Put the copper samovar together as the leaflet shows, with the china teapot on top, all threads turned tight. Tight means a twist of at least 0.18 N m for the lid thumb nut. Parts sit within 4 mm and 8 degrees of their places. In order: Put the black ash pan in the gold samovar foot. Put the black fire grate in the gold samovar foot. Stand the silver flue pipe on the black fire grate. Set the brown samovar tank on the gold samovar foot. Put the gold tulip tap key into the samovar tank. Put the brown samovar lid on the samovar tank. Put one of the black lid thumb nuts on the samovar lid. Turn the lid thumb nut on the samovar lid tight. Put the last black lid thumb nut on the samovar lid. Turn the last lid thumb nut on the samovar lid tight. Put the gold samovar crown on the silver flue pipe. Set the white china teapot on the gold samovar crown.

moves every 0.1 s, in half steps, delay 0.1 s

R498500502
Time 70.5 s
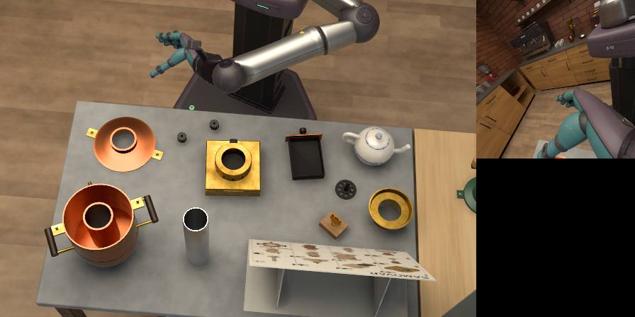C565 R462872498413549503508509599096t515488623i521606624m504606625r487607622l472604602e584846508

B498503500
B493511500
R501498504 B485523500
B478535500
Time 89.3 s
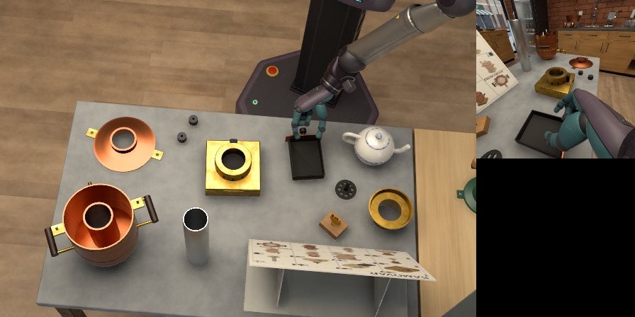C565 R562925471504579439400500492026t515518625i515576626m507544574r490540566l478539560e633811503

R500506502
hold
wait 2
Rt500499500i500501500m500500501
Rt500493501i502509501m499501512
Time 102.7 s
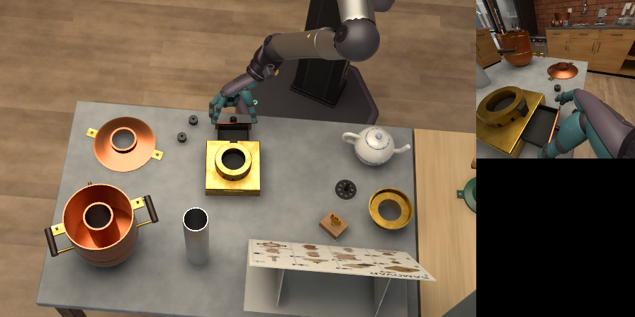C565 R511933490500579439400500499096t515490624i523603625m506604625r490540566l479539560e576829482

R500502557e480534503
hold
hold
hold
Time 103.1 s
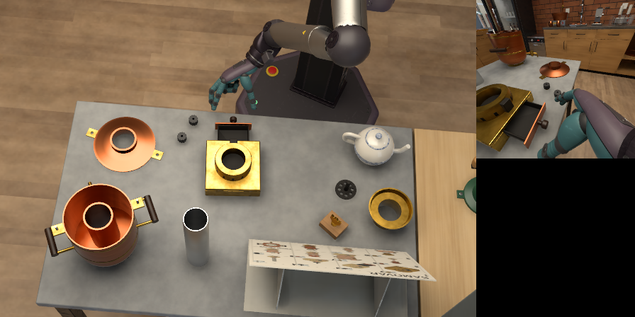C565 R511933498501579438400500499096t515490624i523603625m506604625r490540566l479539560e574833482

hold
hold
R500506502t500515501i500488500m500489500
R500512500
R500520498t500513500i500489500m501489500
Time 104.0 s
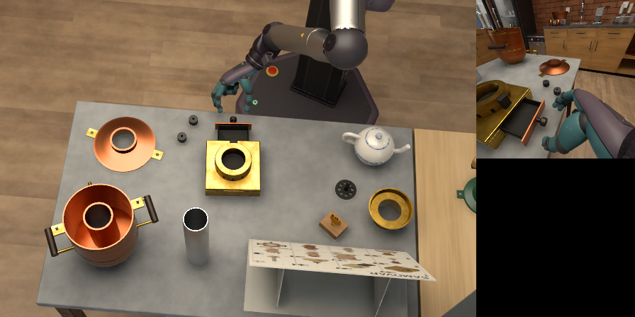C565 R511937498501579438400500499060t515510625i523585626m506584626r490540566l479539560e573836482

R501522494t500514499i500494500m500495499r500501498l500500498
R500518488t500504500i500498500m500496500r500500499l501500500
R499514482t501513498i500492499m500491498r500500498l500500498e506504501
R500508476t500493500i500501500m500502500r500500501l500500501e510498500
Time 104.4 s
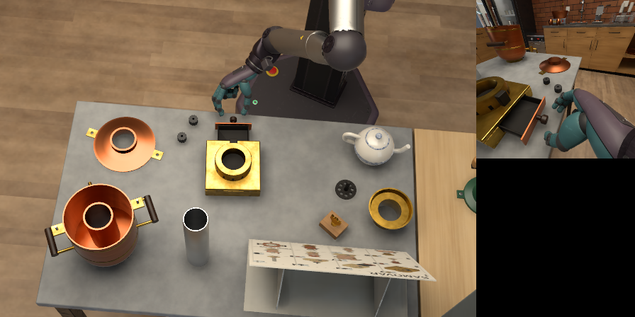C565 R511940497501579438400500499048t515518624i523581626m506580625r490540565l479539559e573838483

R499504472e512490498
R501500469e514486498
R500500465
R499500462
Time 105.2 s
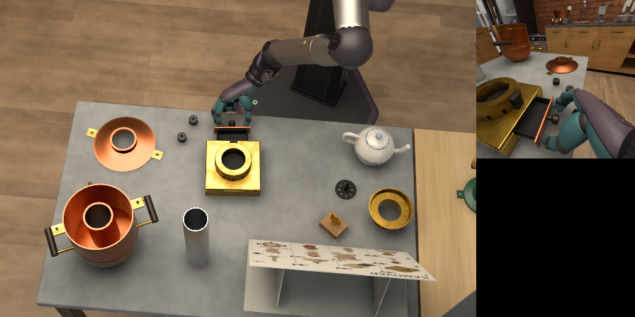C565 R511941486501579438400500499056t515512624i523582626m506583625r490540566l478539559e576834482

R499500460
R499500472e510488498
R499498484e508498501
hold
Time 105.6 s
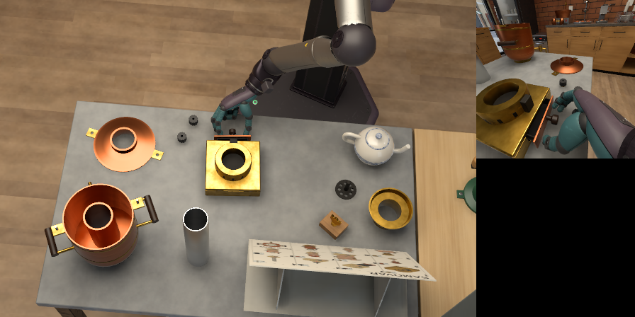C565 R511941480501579438400500499056t515511624i524582626m506583625r490540566l478539559e577831482

hold
hold
hold
R499500496i500500499
R499500492
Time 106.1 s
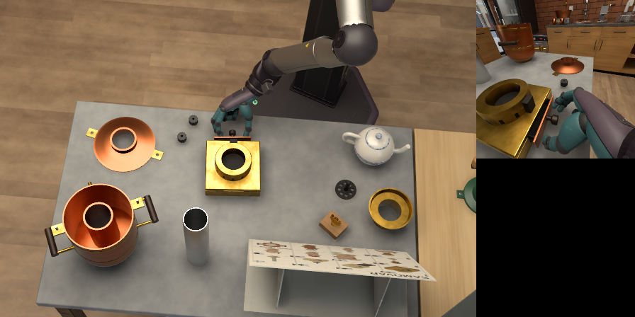C565 R511941480501579438400500499056t515511624i524582626m506583625r490540566l478539559e578831482

R500500488
R500498486
R500498486
R500498486i501501501
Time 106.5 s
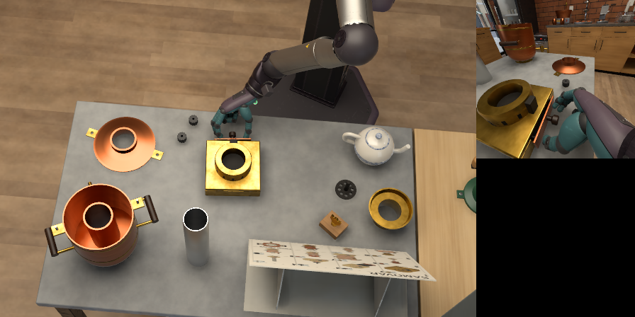C565 R511941478501579438400500499056t515511624i523582625m506583625r490540566l478539559e578831482

R500500486
hold
R500500502
hold
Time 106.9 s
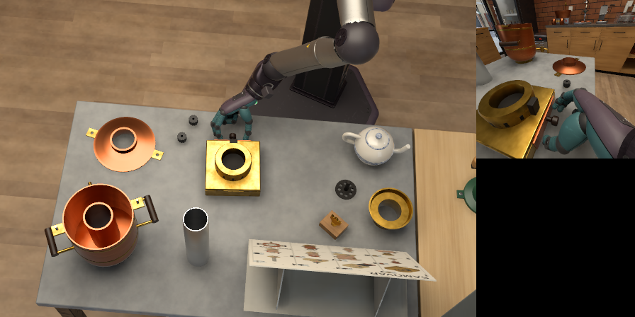C565 R511941477500579439400500500055t515511624i522581625m506583625r490540566l478539559e579830482

Ri503503501
hold
R498500502
hold
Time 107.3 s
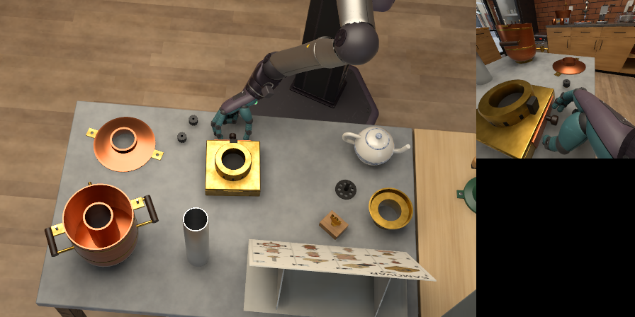C565 R511941477500579439400500500056t515511624i524582626m506583625r490540566l478539559e578830482

R499494508t500505500i500496499m500490500
R500482524i500495499
R499464539t500505500m500495500
R499444551t500504500i500495500m500497500
R504432546t500504500i500496500
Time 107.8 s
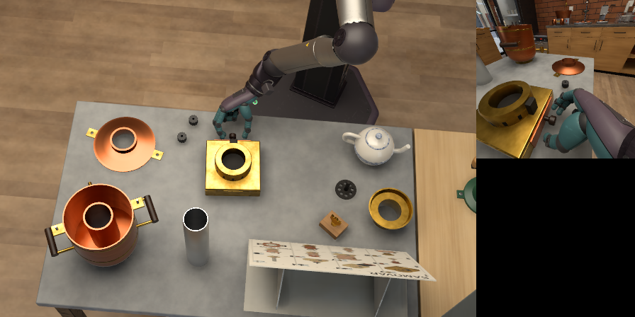C565 R511939479500579438400500499045t515516624i524577625m506574625r490540566l478539559e578829482

R513432530498496498500t500504500i500496500e512454500
R532442511498492498500i500499500m500499500e527456501
R555450490498486498500t500512498i499495499m500494498r500500498l500500499e547460504
R580458470498480500500t500503500i500499500m500499500r499500500l501500500
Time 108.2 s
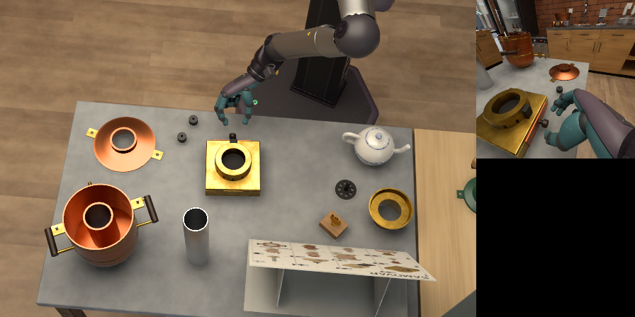C565 R513929485502579438400500498037t515520624i524573625m506572625r490540566l478539559e578822482

R603464453496476501500t500510498i499495499m500496499r500500498l501500498
R619470440496472501500t500495501i500502501m500503501r500500501l500500501e590454515
R628472433496470499500m500503501l500500501e591452520
R632476430496468499500e594454524
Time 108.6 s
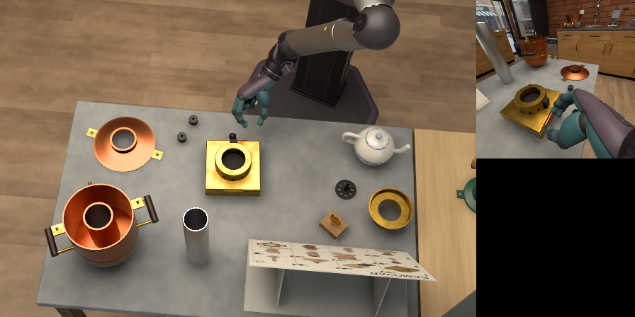C565 R526923479508578438401500487026t515528623i523569625m506569624r490540565l479539558e589815483

R631476428496468499500e588452529
R631476428496466499500e587456533
R631474428496468499500
R633474428496468499500
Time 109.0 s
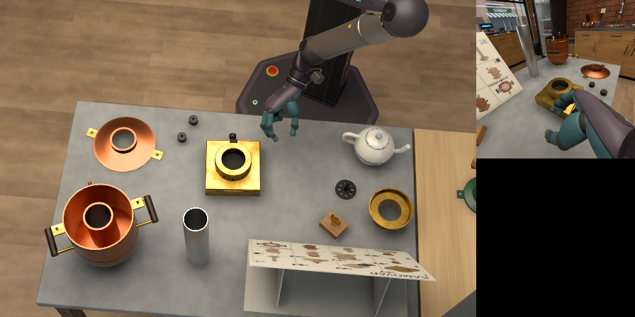C565 R547920468519577439404500471035t515522624i523572625m506572625r490540566l479539560e603808487

R633474428496468499500e566452541
R632476430495468497500e560460540
R626480433495470497500e553468537
R611490440496472499500e544480529
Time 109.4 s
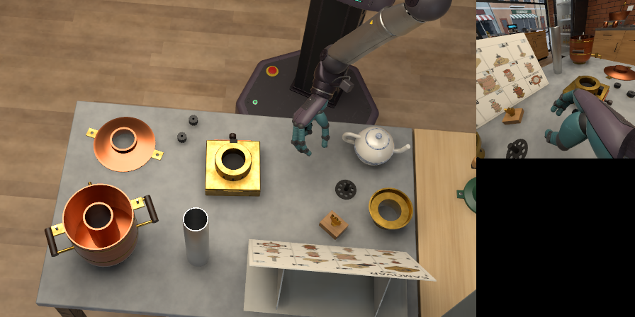C565 R568916457530575441411500455036t515522624i523572625m506572625r490540566l479539560e614801493

R587504450498480498500e534496518
R560518463498486500500
R536528473
R520530484
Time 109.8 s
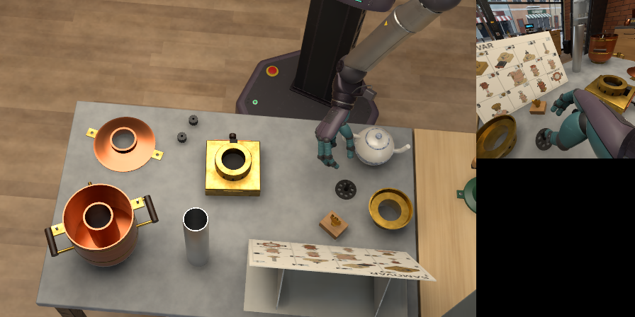C565 R583916448537574444417500445036t515522624i523572625m506572625r490540566l479539560e619799497

R509522492
hold
hold
hold
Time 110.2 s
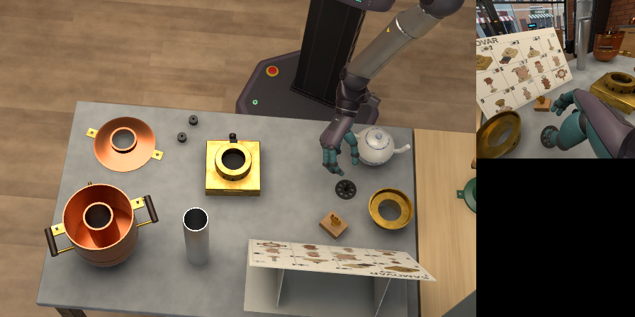C565 R586920446538574444418500443036t515522624i523572625m506572625r490540566l479539560e621803496

hold
R503518495
R506536489
R509554484
R511558482
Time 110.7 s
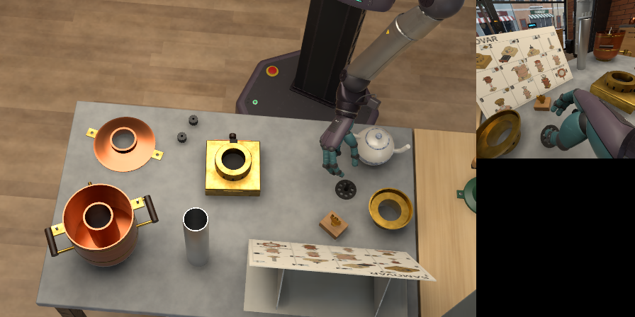C565 R586922445538574444418500443036t515522624i523572625m506572625r490540566l479539560e621805496

R511556484e507554493
R510548486502500500500e505548495
R508540488e508540499
R506532491e506532499
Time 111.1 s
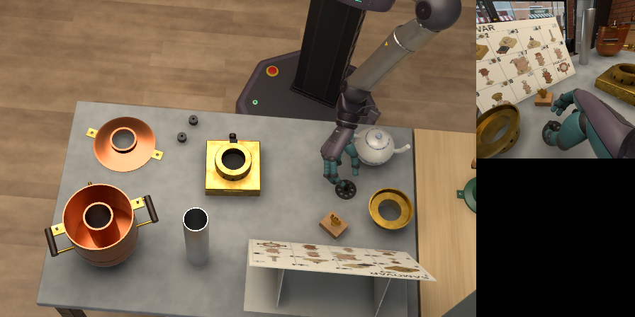C565 R588931442538574444418500443036t515522624i523572625m506572625r490540566l479539560e621813494

R503522495e504524499
Re502514500
hold
R500500502
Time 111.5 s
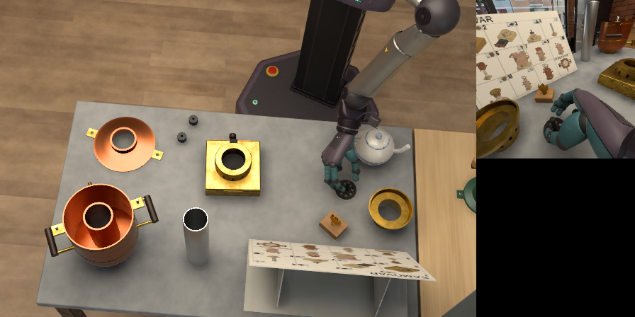C565 R589935441538574445418500443036t515522624i523572625m506572625r490540566l479539560e622817494

hold
hold
Rt500506500i500495500m500495500
hold
Ri500495500m500495500
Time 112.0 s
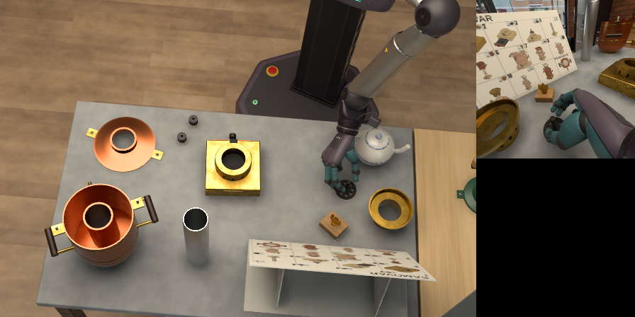C565 R589935441538574445418500443031t515524624i523570626m506570625r490540566l479539560e622817494

Rt500504500i500494500m500495500
Rt500504500i500495500m500495500
Rt500504500i500494500m500495500
Rt500504500i500494500m500495500
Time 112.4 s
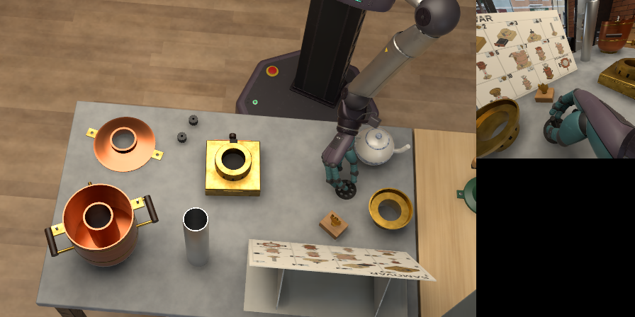C565 R589935441538574445418500443019t516530624i523563626m506564625r490540566l479539560e622817494

Rt499504500i500494500m500495500
Rt499504500i500494500m500495500
Rt500504500i500494500m500495500
Rt500505500i500494500m500494500
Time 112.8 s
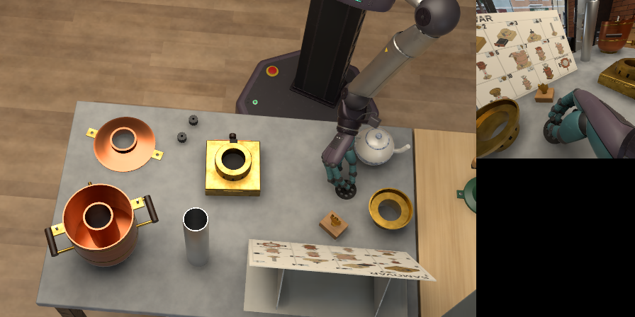C565 R589935441538574445418500443008t515534625i524557626m506558626r490540566l479539560e622817494

Rt500504499i500497499m500498499
Rt501510496i499496497m500497497r500500498l500500498
Rt502515494i498494496m499495496r500500497l501500497
Rm499494497
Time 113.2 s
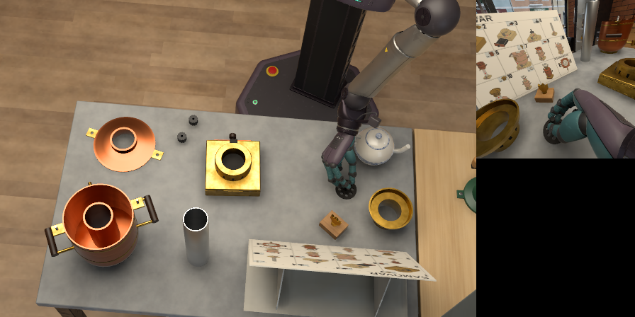C565 R589935441538575445418500443006t515535624i524555625m507557625r490540565l479539559e622817494

Ri498493498m499493497r500500497l501501497
Rt501513496r500500497
Rl500500498
Rr500500497l500500498
hold
Rr500501497l500501498
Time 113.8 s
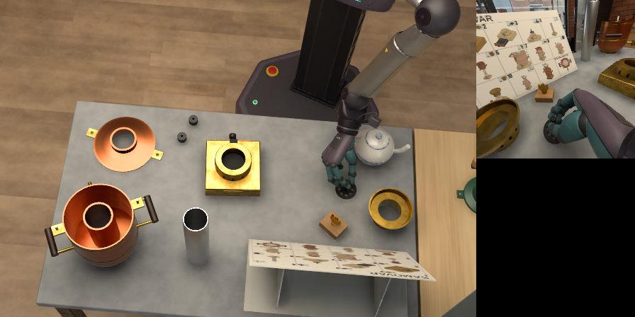C565 R589935441538574445418500443005t515536624i523555626m506557625r490540560l479540554e622817494

R498488502
R496470503
R487448504r499501498l500501498
R469434508
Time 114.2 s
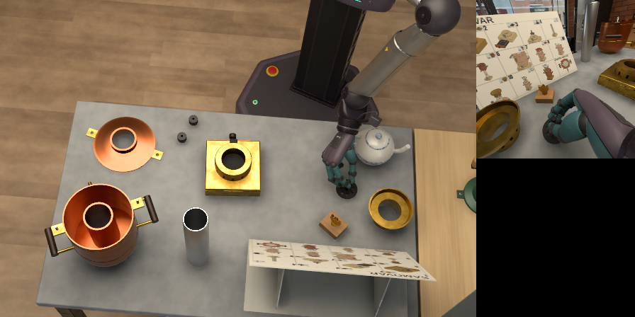C565 R589933441538574445418500443004t515536624i523554626m506557625r490541558l479541553e622816494

R443424512500502500500
R420418516r500502499e452428492
R398412520500504500500e437424491
R384410523502504500500e425424491
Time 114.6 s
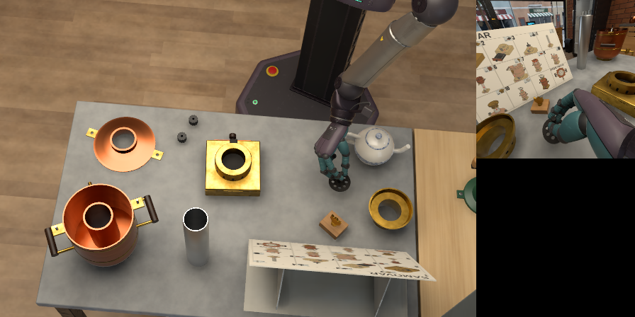C565 R581922442537575445417500444004t515536624i523554626m506557625r490543556l478542551e617806493

R372414525502504502500e413426491
R362424526e403436489
R357438527502502502500e394452488
R353452528502504500500e392468487
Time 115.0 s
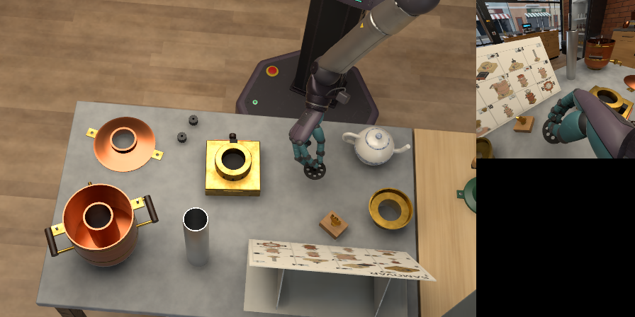C565 R562910445536576445416500446004t515536624i523554626m506557625r490543556l478542551e605795492

R349468529
R345480530502504502500
R345490530502504502500e382510486
R345496532e384516490
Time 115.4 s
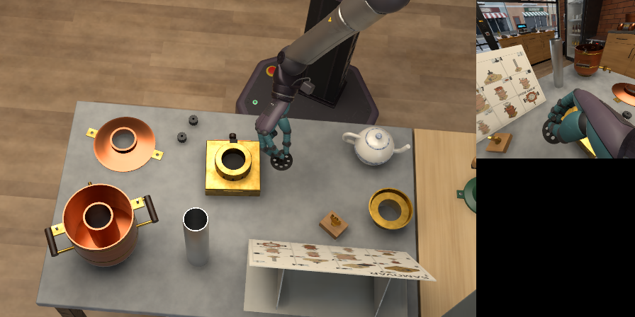C565 R539905449535576445415501447004t515536624i523554625m506557625r490543556l478542551e588791489

R355498530502504502500e395520494
R373500527e408520498
R402506521e429522498
R433516514
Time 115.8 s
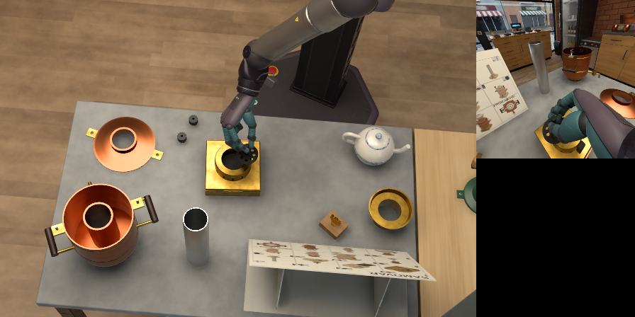C565 R517905452533577446414501448004t515536624i523554625m506557625r490543556l478542551e572794488

R459530509
R479538506500502500500
R491536504
hold
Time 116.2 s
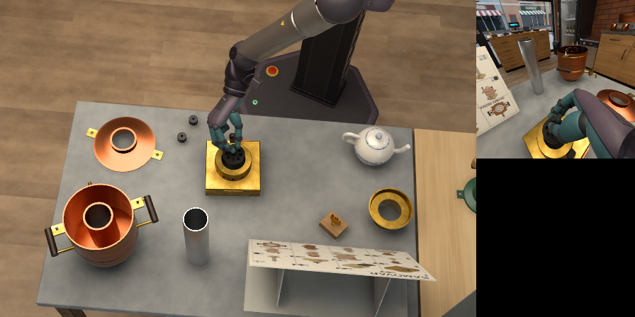C565 R510909454533577446414501449004t515536624i523554625m506557625r490543556l478542551e564798487

R500512502
hold
hold
hold
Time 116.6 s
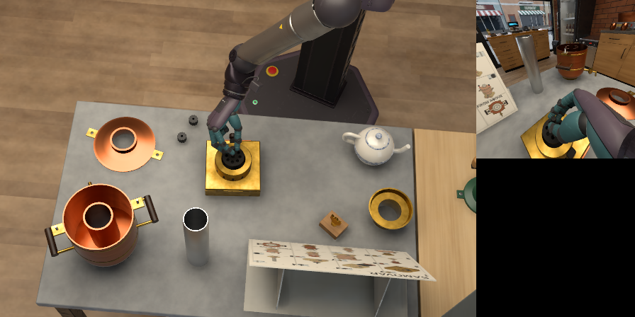C565 R510912453533577446414501449004t515536624i523554625m506557625r490543556l478542551e563801486

hold
R498500502
R498506502502500498500
R498510502504500497500
R498512502505500495500
R498514502
R498514502
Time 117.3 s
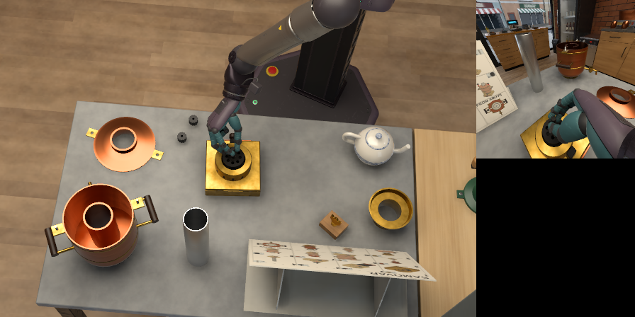C565 R510913453534578447414503449004t515536624i523554625m506557625r490543556l478542551e563802486

R498514502
R498514502e503522493
R498516502e503522493
R500516502t500513496i499493497e503522493
